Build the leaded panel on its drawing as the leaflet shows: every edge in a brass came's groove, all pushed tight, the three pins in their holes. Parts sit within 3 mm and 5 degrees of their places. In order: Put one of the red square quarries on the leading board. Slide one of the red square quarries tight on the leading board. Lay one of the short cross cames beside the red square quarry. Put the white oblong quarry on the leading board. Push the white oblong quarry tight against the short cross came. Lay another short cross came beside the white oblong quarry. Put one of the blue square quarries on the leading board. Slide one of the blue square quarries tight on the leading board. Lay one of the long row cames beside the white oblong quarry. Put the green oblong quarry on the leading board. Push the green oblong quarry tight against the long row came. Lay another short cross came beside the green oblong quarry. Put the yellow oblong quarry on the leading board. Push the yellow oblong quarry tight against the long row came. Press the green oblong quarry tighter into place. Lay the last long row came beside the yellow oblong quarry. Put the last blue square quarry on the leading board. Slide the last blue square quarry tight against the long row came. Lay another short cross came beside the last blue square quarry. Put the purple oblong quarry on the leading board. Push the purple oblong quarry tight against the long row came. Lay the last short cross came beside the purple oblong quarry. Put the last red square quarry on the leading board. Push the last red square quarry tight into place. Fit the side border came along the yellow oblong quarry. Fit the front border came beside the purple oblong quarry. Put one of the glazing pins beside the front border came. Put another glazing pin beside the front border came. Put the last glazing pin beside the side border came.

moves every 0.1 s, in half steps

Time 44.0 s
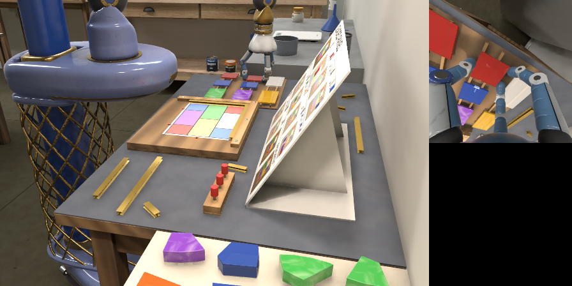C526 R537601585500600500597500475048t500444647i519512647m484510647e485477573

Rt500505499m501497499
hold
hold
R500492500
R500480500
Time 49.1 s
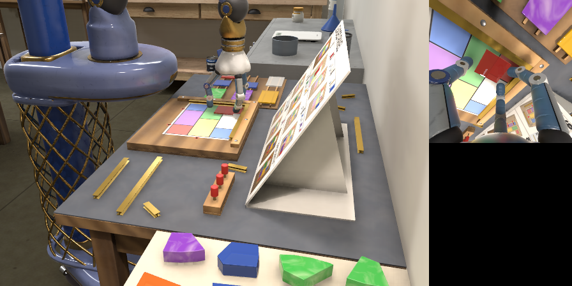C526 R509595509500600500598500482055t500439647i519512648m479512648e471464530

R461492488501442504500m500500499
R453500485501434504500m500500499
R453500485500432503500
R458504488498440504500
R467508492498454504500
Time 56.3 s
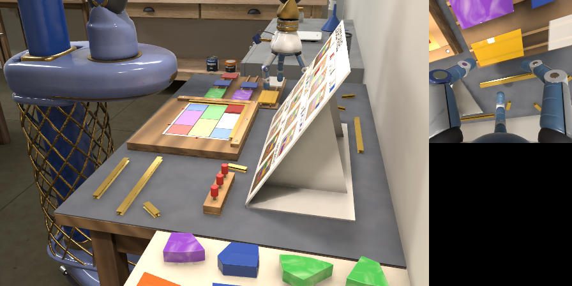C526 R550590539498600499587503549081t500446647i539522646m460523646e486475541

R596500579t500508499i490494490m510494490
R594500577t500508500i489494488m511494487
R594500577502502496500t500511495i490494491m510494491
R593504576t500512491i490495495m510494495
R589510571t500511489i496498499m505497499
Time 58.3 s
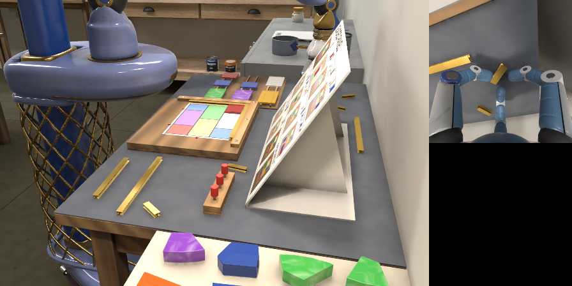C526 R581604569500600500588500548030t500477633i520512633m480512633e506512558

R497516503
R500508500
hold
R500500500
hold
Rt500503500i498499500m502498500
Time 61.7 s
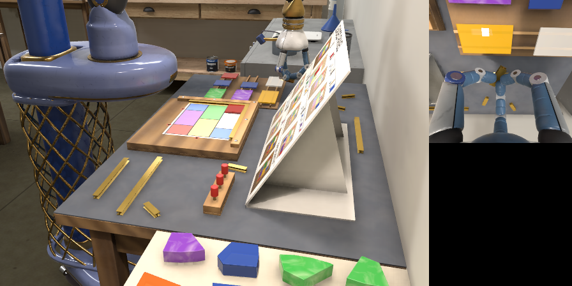C526 R551590542501600500567499574005t500484632i507504633m494503633e489477541

R417500421500472503500
R417500421501472502500
R416500422501472502500
R416498422498472501500
R418498422498474501500
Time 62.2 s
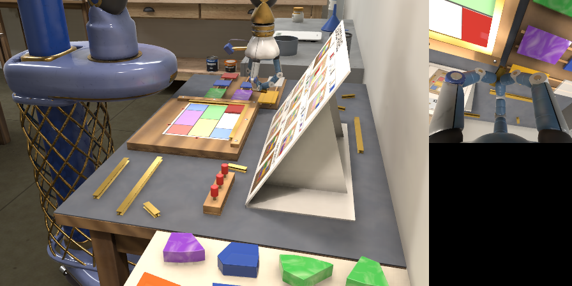C526 R528590521501600500545500589004t500484632i507504632m494503633e475467528

R418500422500474503500
R420500424501474502500
R426502432501476502500t500502499
R451512455498484501500
R478522480498492501500
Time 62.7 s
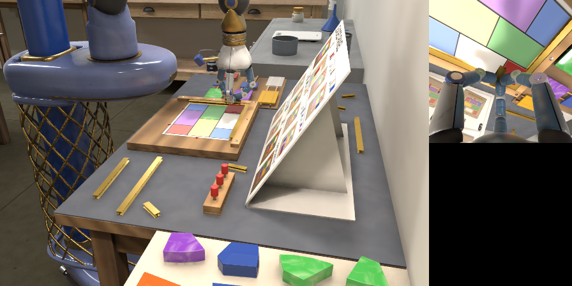C526 R510592504500600500526500597004t500484632i507504632m494503633e463463518

R493518495
R499506498i497498498
hold
Rm503498498
R500502500
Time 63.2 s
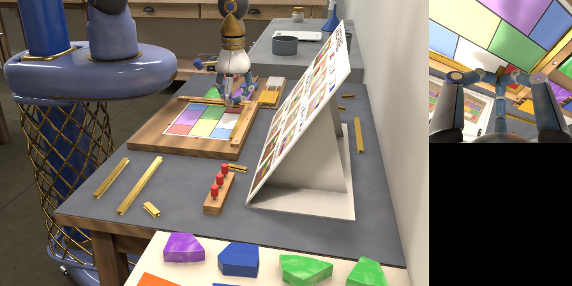C526 R509593504500600500526500597004t500484632i507504632m494503633e464465517

R500516500500502500500
R500530500
R500530500
R500522500
R500510500
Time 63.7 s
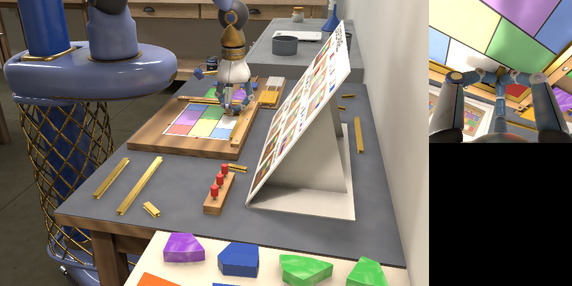C526 R509600503500600500526500596004t500484632i507504632m495503633e468468515

hold
hold
R500502500i498500499m502499499
Rt500499500i503503500m496502500
Rt500496500i509506500m490506500
Rt500495501i511506500m488507500
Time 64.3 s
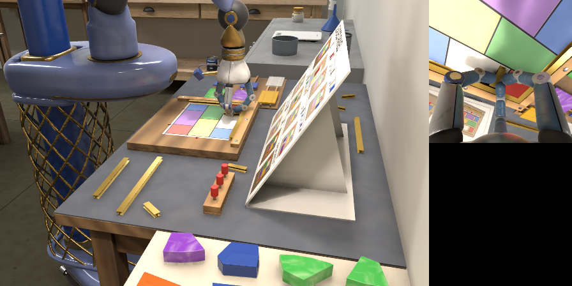C526 R509600503500600500526500596013t500482632i512507632m489506632e468468515

Rt500495501m490506500
Rt500498500
Rm496502501
Rm497502501
Rm497501501
hold
Rm497501502
hold
R500500500509500498500m497501502
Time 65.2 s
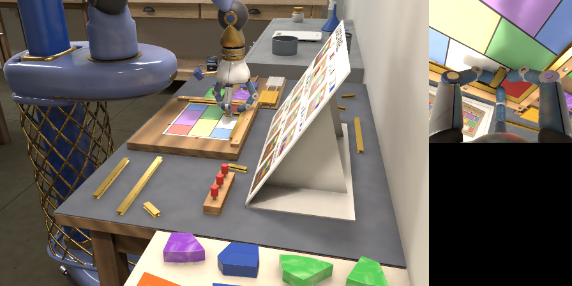C526 R509600503500600500526500596026t500479632i518510632m482510632e468468515

R500500500525500495500
R497498497533500493500m497501502
R499496496536500490500
R501496502528498492500
R505496509513498494500m500501499
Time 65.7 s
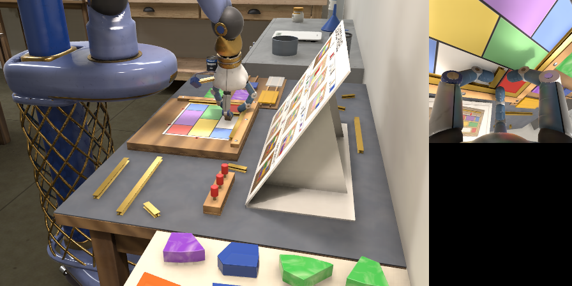C526 R509600504506597525525474593027t500479632i518510632m480510634e457474498

R506496516
R507496518m501503499
R506496516502500499500
R501500510m501500499
R500500506
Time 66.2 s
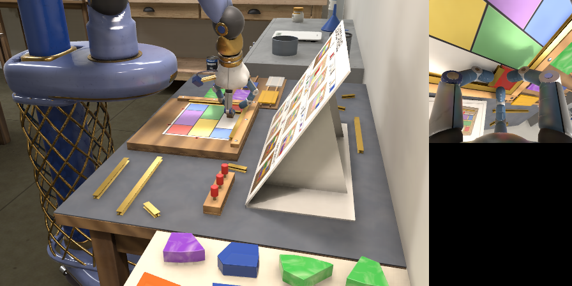C526 R510599508507596527525472593027t500479632i518510632m481511633e458474499

hold
R500500497
R498500491t500501500
R497500490
hold
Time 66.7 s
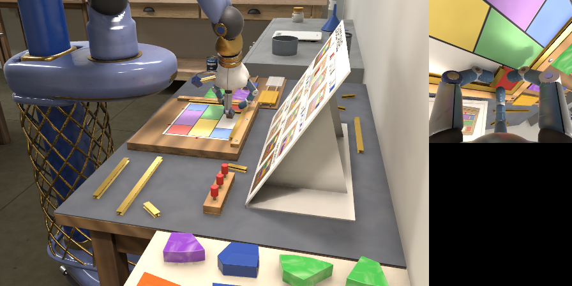C526 R510599506507596527525472593026t500479632i518510632m481511632e457474498

hold
hold
R500484500490500503500t500494500i505503500m495503500
R503466503481502506500t500488501i510506501m490505501
R510456518481510506500t500486506i514509508m486508508
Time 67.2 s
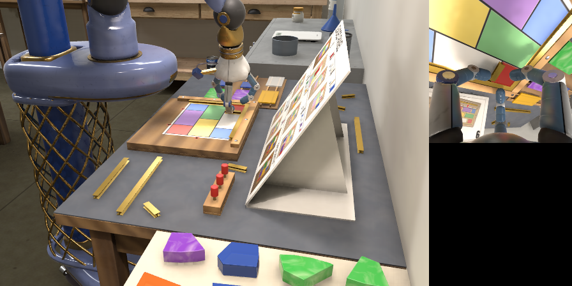C526 R510594507505598518527481594041t500471633i525514633m475514633e458470504

R517458533484520506500t500484513i516509514m485509514
R533474561488538505500t500483512i515509511m485509511
R550492586493556504500t500487507i511506506m489506506
R556500597495562504500
R556500597495562504500
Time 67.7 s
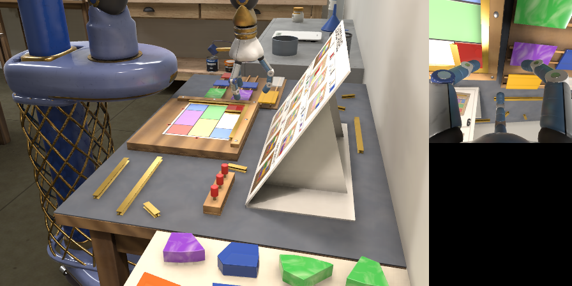C526 R522590527506600508567490574082t500451647i543524646m457525646e467463525

R555498595495564504500
R556498597495564504500t500499500
R557500598495564504500
R554500598497564505500
R556500597498564504500
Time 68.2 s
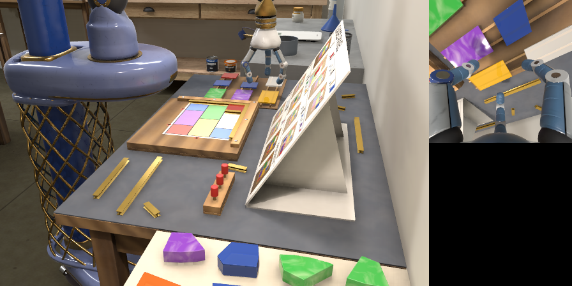C526 R538590554503600501598497522084t500450647i543525646m457525646e479467549

R555500595498562504500
R552500589498558504500
R546502579500552503500
R531508555501536502500
R516514528500520500500
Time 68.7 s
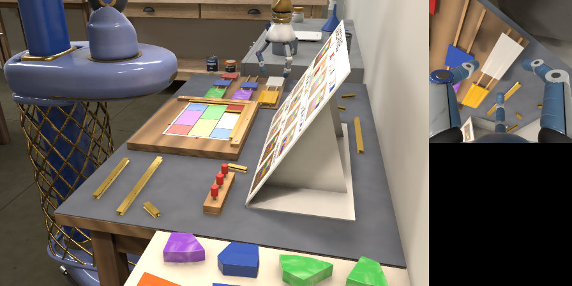C526 R550591574500600500597500477084t500450647i543525646m457525646e487476565

R506510510
R503502503502502499500
hold
hold
R501516504
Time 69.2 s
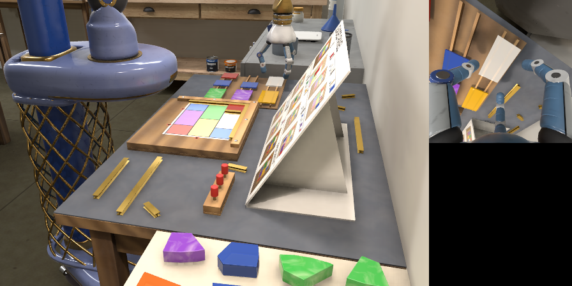C526 R550592575500600500597500474084t500450647i543525646m457525646e488478566

R502532509
R504536507
R501530504
R500522503
R501516502
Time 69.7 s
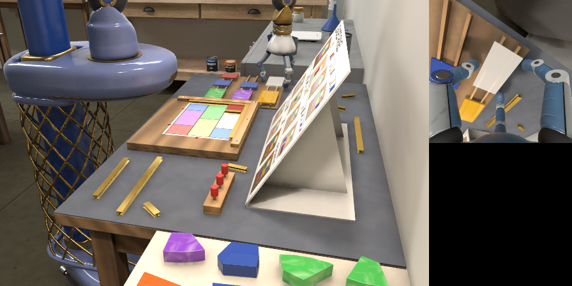C526 R551601576500600500597500475084t500450647i543525646m457525646e491483568

R500508500
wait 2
R500500500
Rt500503500i497499500m503499500
Rt500505500i495498500m505498500
Rt500505500
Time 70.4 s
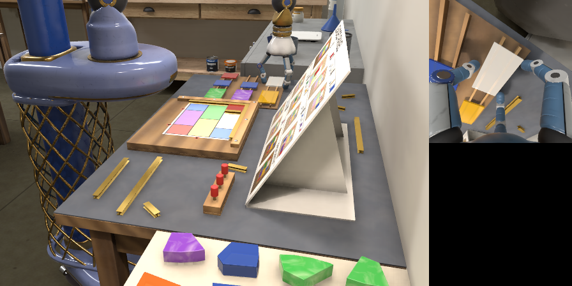C526 R551601576500600500597500475079t500452647i541524646m459524647e492483568

Rt500505498i496497499m504497499
Rt500502500i498498500m502499500
Rt500505500i494496500m506496500
Rt500508500i490494499m510494499
Rt500509499i489493498m511493498
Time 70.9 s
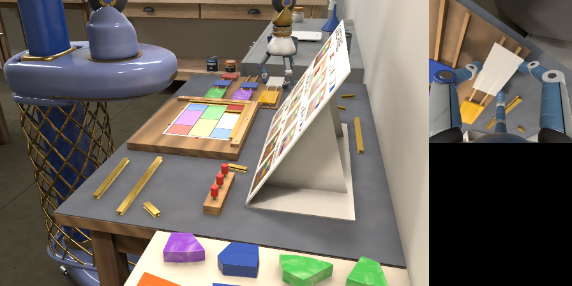C526 R551601576500600500597500475068t500457647i536522646m464522646e492483568

Rt500510498
Rt500511497
Ri496493499m504493499
Rt500510498
hold
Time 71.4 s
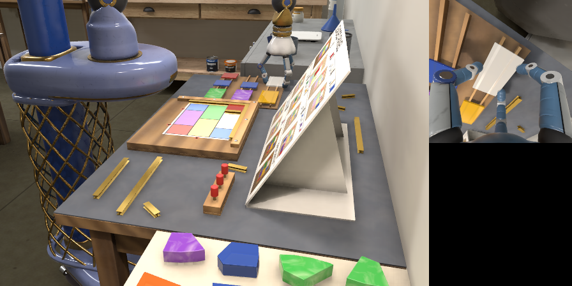C526 R551601576500600500597500475064t500457646i533521646m468521646e492483568

R500498500t500509498i496492498m504492498
R500490500
R499478498
R497458497i497493499m503492499e481476503
R494444487
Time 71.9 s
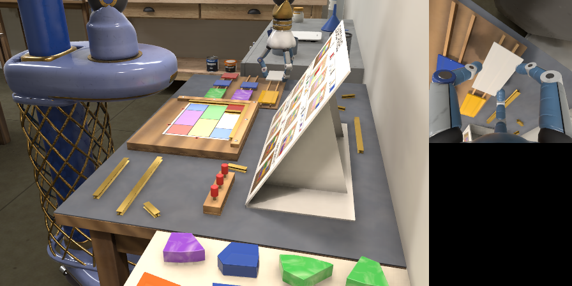C526 R550595576500600500597500475064t500456646i533520646m467520646e490480568

R474456451i493495498m507495498
R453476414
R445490398
R442496395
R442500395
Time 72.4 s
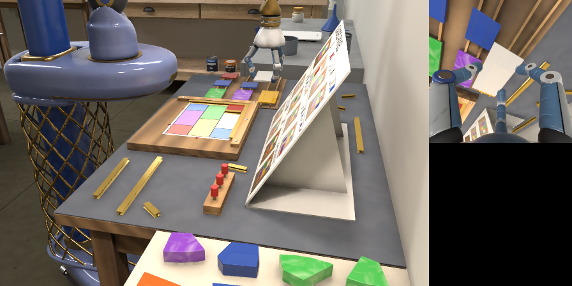C526 R537590551501600500597499475062t500456646i531520645m469520645e481469557

R442500395i495494499m505494499
R442498395
R442498395
R442500395
R442500395
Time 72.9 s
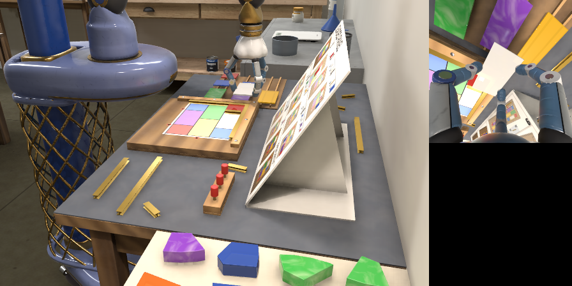C526 R521590522501600500597499475062t500456646i531520645m469520646e474463541

R442498395i496493499m504493499
R442500397
R443500399
R447500403
R460502429
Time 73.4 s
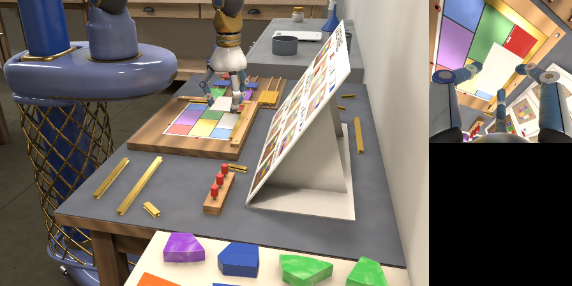C526 R505590494500600500597500475063t500456646i531520646m469520646e467462526

R475506455
R490504479
R498502494500500500500
hold
hold
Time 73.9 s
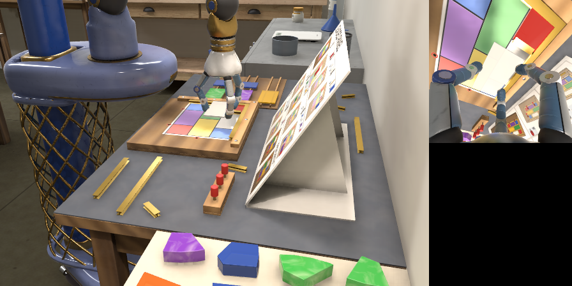C526 R503591490500600500597500475063t500456646i531520646m469520646e466463522

R501516502
R501532502500502500500
R500530500m504492498
R500522500
R500510500
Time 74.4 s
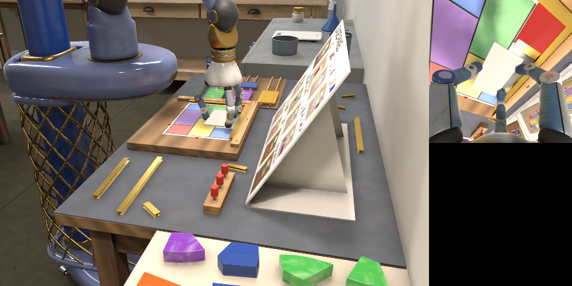C526 R503598491500600500597500474062t500456646i531520646m469520646e469467520

R500502500
Ri497493499
hold
R500500500t500508499i497495499m503495499
Rt500503500i499498500m501498500
Rt500500501i500500501m500500501
Rt500499501i501501501m499501501
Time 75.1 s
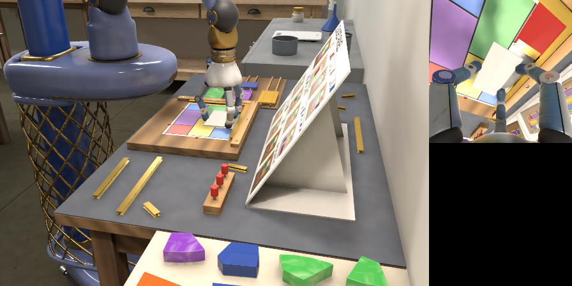C526 R503597491500600500597500474064t500454647i532520646m468520646e469467520

Rt500499500i502501500m498501500
Rt500499499i503502500m497501500
hold
Rt500499500m497501501
R497498500500498500500i502501501
